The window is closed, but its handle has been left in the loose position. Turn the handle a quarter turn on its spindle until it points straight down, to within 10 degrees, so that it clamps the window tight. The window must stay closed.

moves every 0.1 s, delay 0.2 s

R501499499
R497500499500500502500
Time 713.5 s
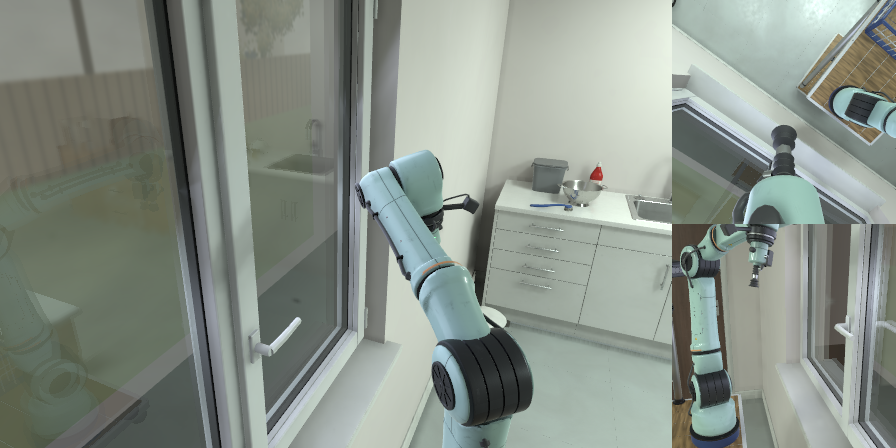C523 R551608455527596509541497409040e547599365

R491502499501500504500
R483505499502499508500
R475507500503499512500
R470508501504499515500
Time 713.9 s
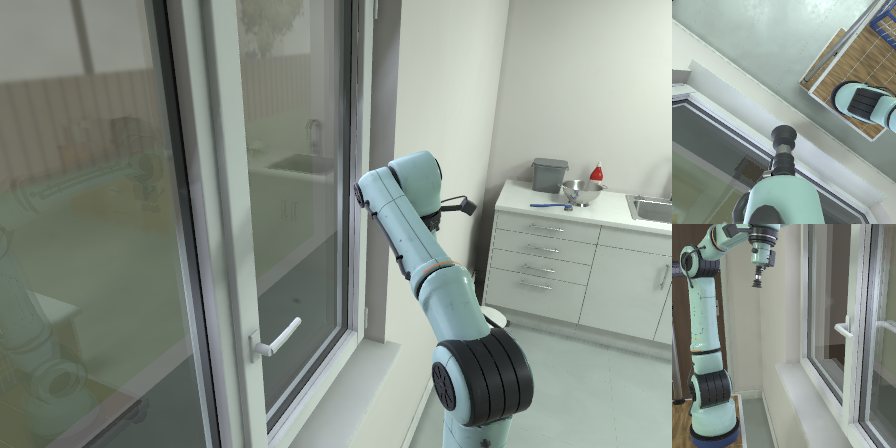C523 R548608456522597510541500409040e547599365

R468509500504498516500
R467510500503498516500
R467510500503499517500
R467510500504499517500
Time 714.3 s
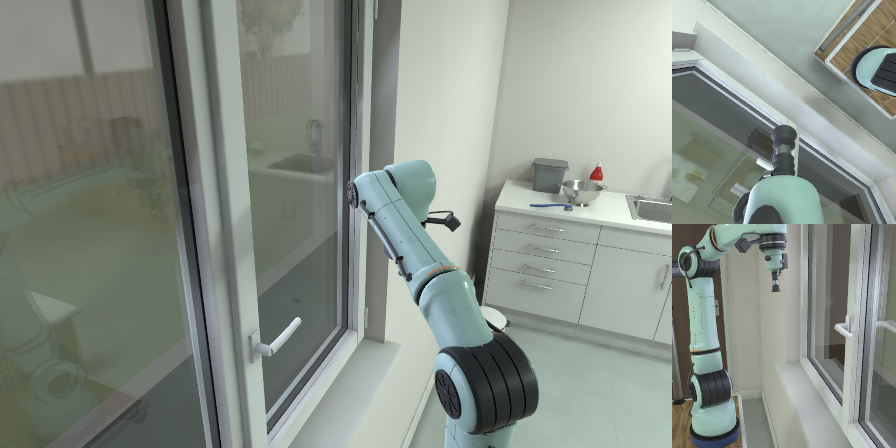C523 R536612456503599515542512410040e548599363

R466510500504498516500e498502491
R467510501504498516500
R467511501504499517500
R467511501504499517500
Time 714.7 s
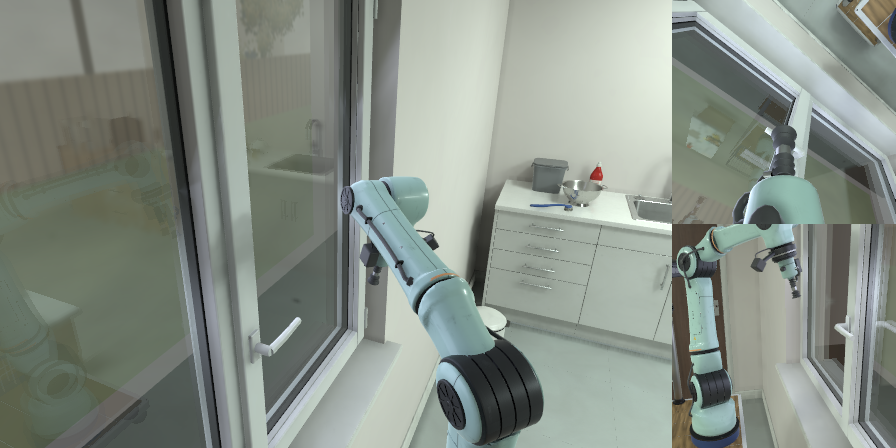C523 R519618457476595521539529412040e548600360

R468512502504498516500
R471512502504498515500
R476511502503499513500
R483509501502499510500
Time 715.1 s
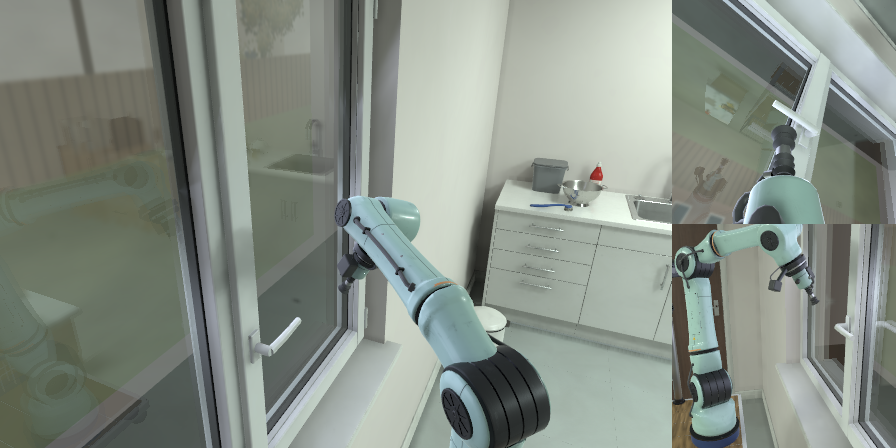C523 R504623458453585525532542415040e549600357

R489506501502500507500e498500499
R495504501501500504500
R499501500
hold
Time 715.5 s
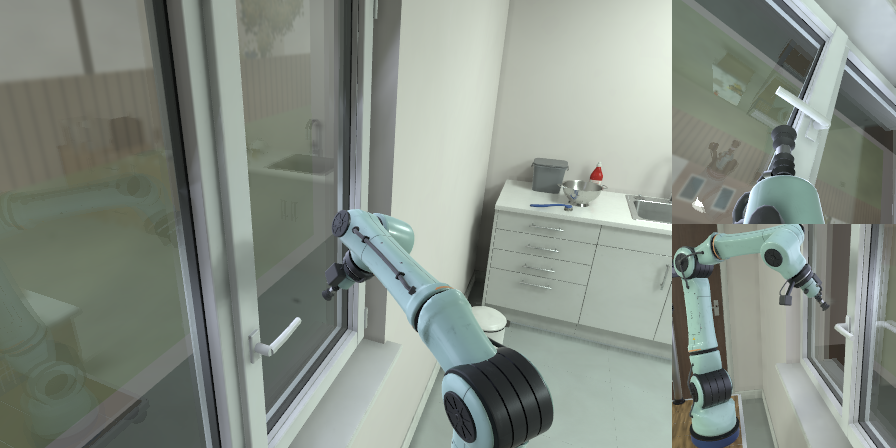C523 R497627459443577527526549417040e549600356

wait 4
R502498499
hold
hold
R500501499
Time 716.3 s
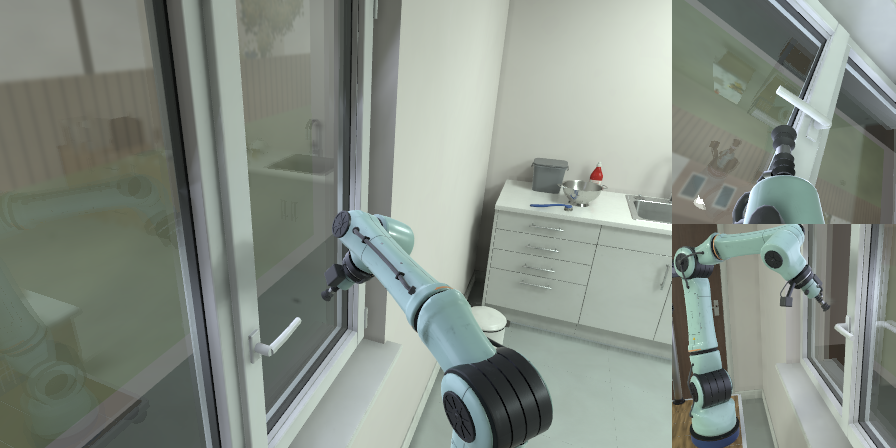C523 R497627459442577527526549417040e549600356

R495507501
R489513503
R483520505
R479525506
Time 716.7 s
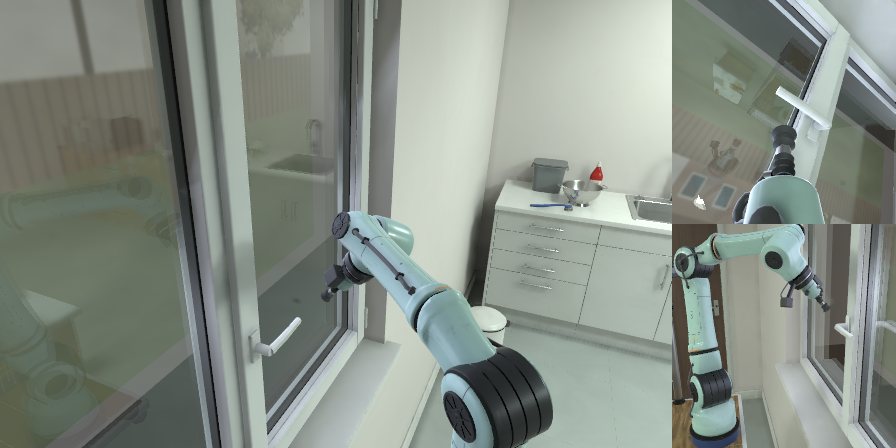C523 R497628459442577527526549417040e549600357

R478527506501500501500
R479525506
R483520505
R488516504
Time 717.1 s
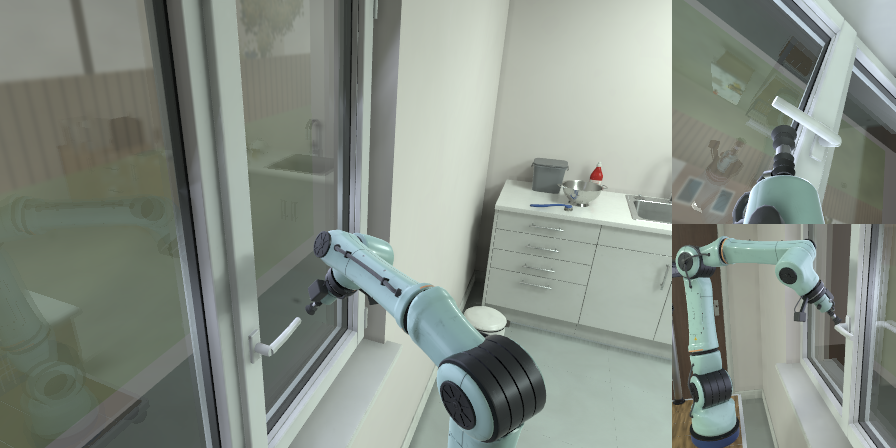C523 R488638462442577527526549417040e549599362

R491513504
R491511503
R493510502
R494509501499500500500
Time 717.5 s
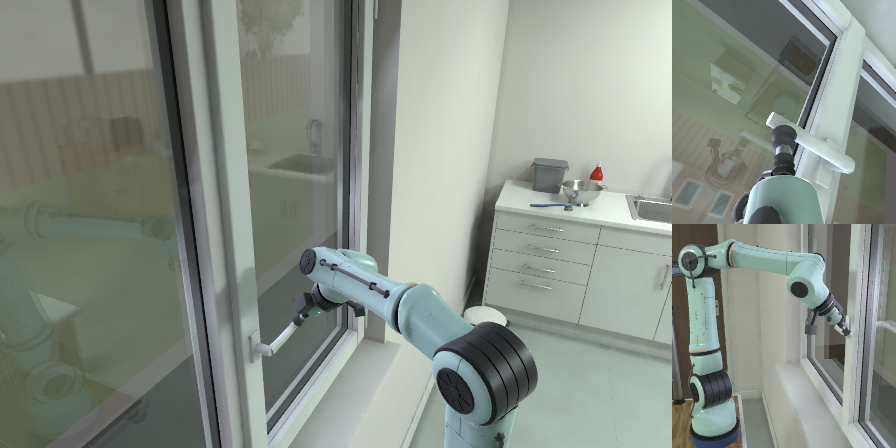C523 R481647465441576527526550417040e548598367

R494510501497500501500
R493514501495500502500
R492518501491500504500
R490522500487499505500
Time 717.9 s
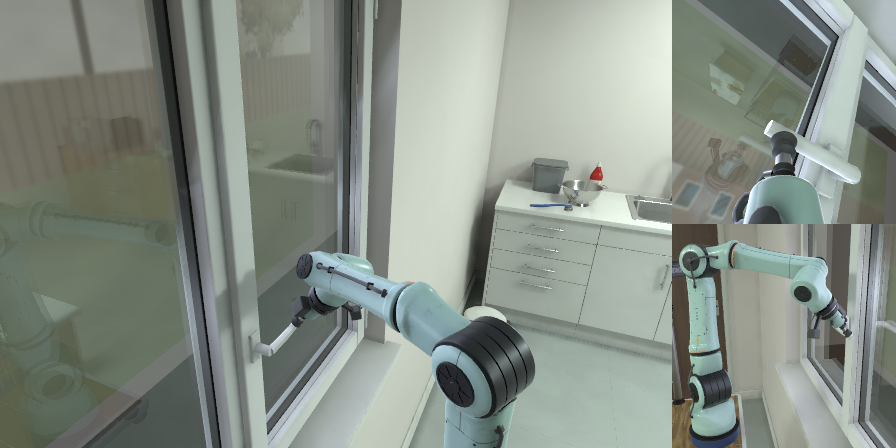C523 R479649465441576527526549417040e548598370

R488525499484499506500
R488527497482500507500
R487527495482499508500
R486526493482499508500
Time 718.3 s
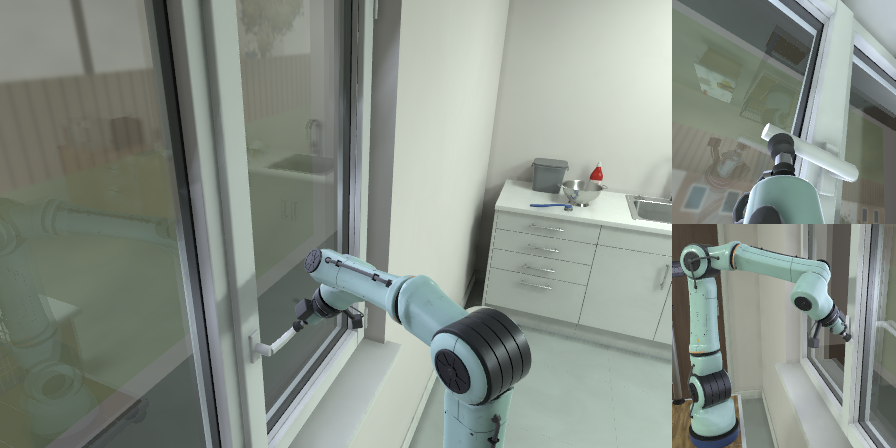C523 R480654465435575514522536410040e549598375

R485525492482499507500
R484523490482499507500
R483522488482498508500
R482521486482498508500
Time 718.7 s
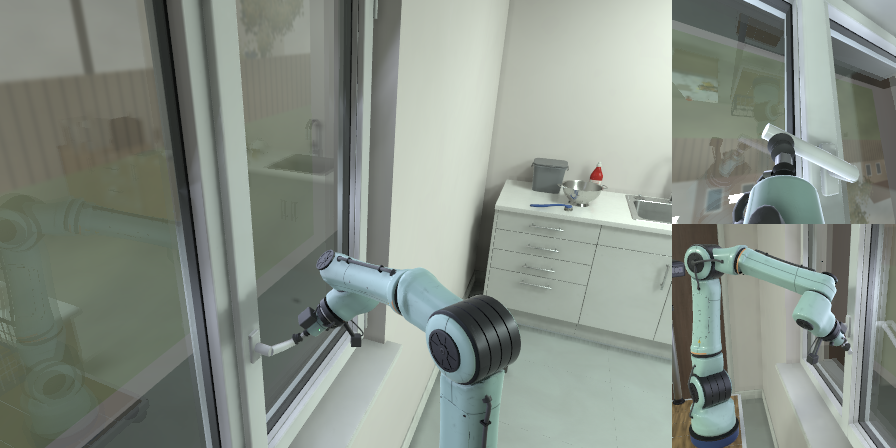C523 R479660463427568498519517403040e548598384

R482520485482498507500
R481518483482498508500
R481516482482499508500
R480515481482499508500e501505526
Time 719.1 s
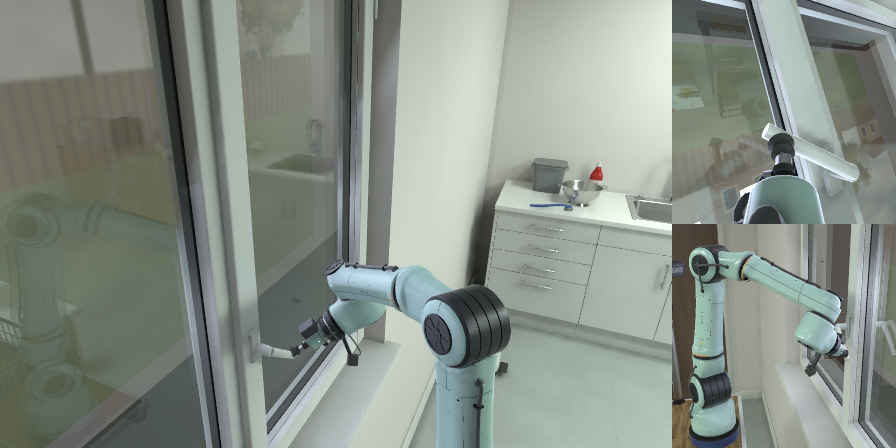C523 R477666459419556481518494402040e548599393

R480513480482498508500
R479510479483498508500
R479508478483498508500
R479507477482498508500
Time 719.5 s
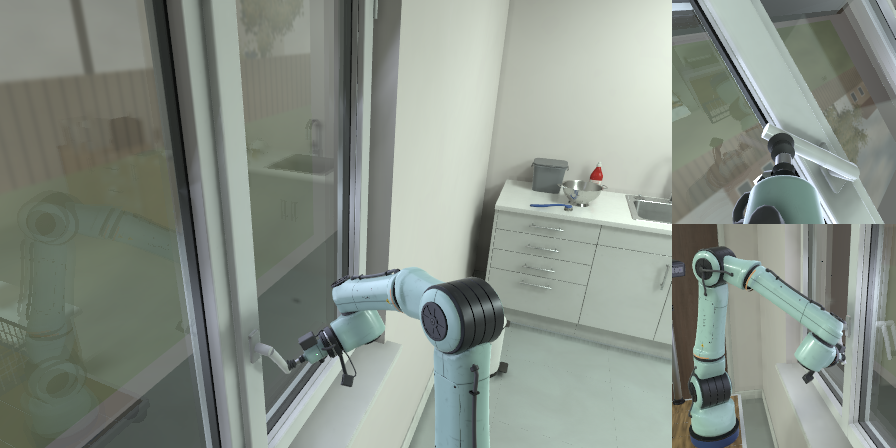C523 R475671454413539469520470407040e549600401

R478504477483498508500
R478502477484499508500
R479500478486499507500
R480499480488498506500
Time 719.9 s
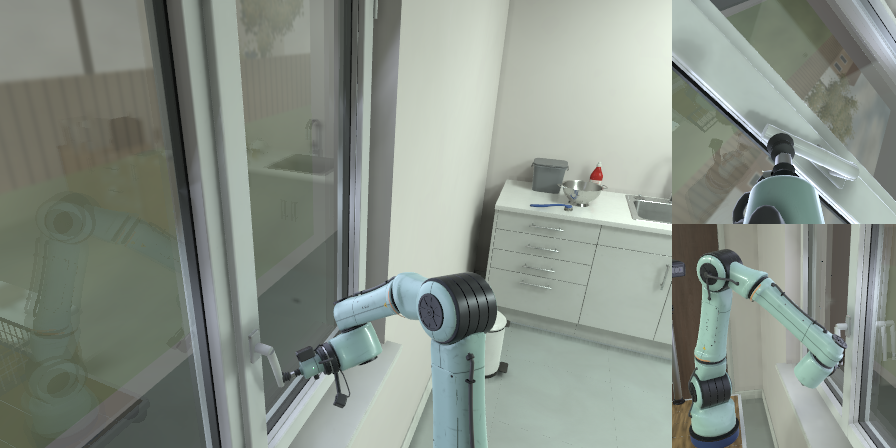C523 R472674449410519461526450418040e549602409

R481498482490498505500
R482497484493498504500
R483496486496499503500
R484496488498499502500
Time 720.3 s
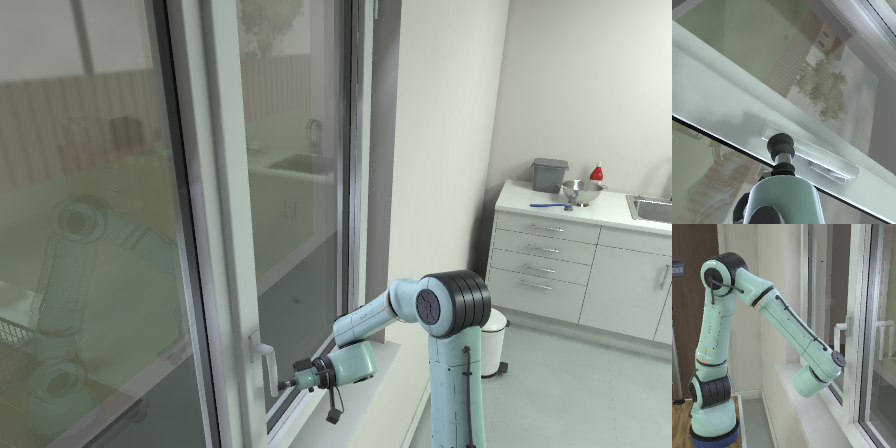C523 R469675443409501459531436429040e549604415

R484496490499498501500
hold
R485496491
hold
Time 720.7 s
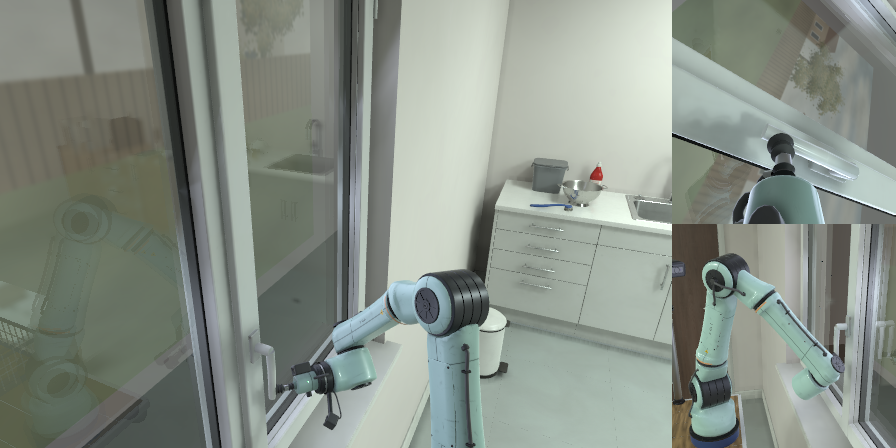C523 R469675441409495459533432434040e549605417

R486496492
R491496494
R499497498
R512497504
R526498511
R538500517
R545501520
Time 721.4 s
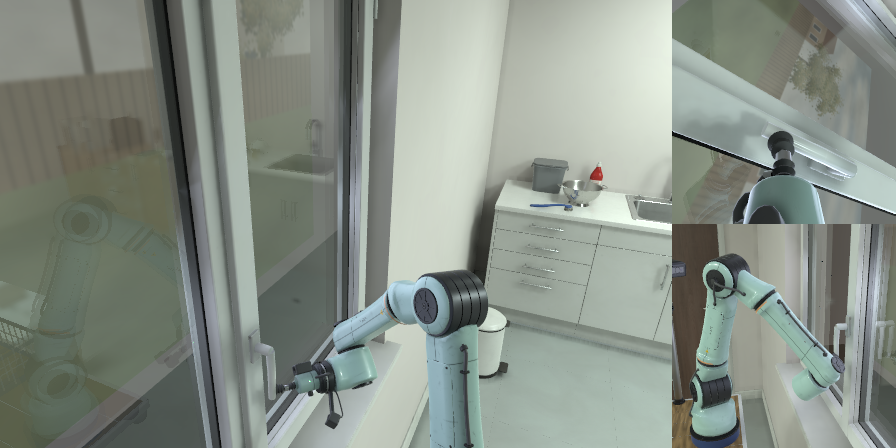C523 R471674442410495458534433435040e550605417

R544501519
R538501517
R529501513
R519500508
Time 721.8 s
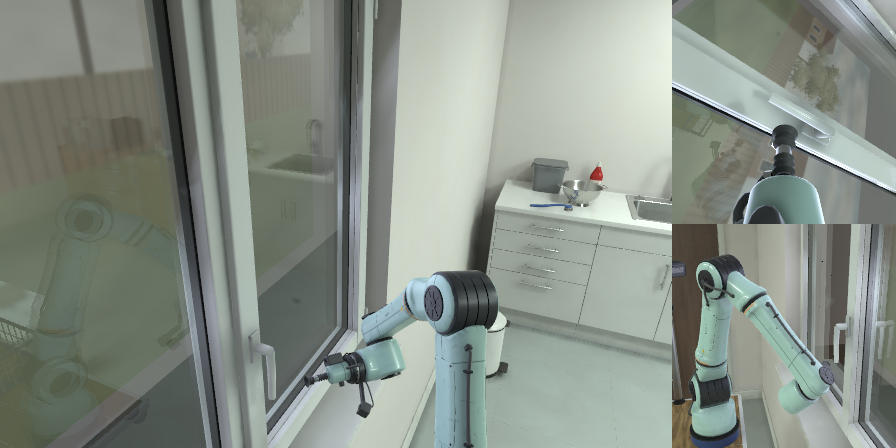C523 R486675450410496458534433434040e555605418

R509499502
R503499499
hold
hold
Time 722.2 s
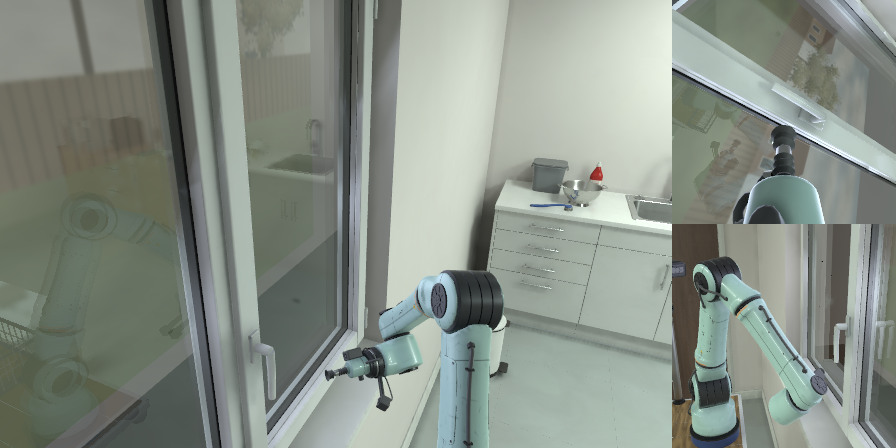C523 R497676455410496457534433434040e558606420

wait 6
R500498498
hold
R500499498
hold
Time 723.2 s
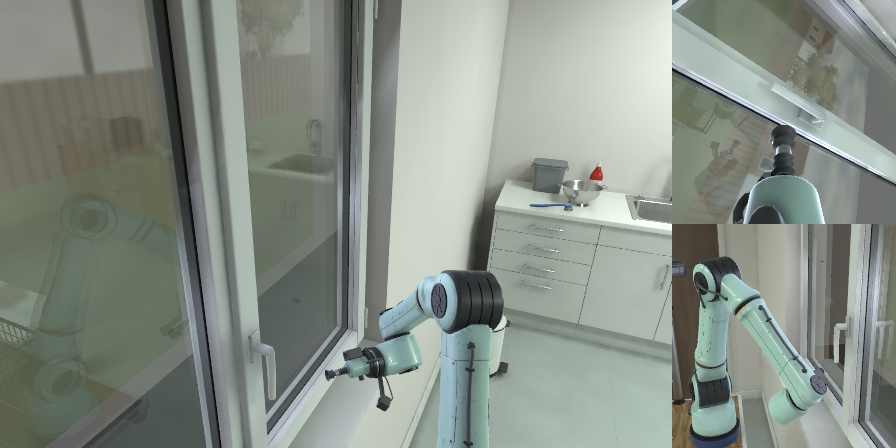C523 R497675455410495457534433434040e558606420

hold
hold
hold
hold
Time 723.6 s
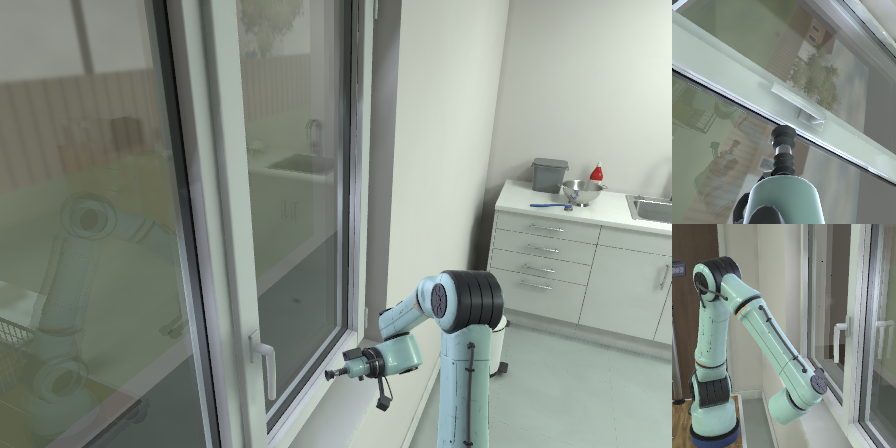C523 R497676455410495457534433434040e558606420

hold
hold
hold
hold
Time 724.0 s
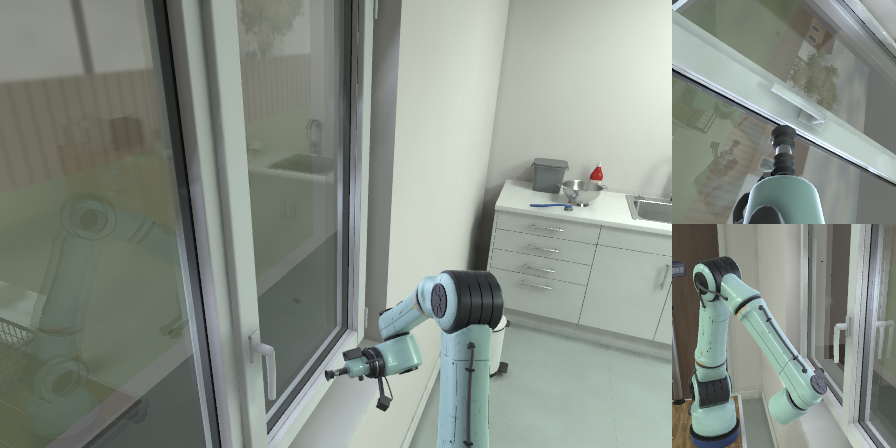C523 R497676455410495457534433434040e558606420

done
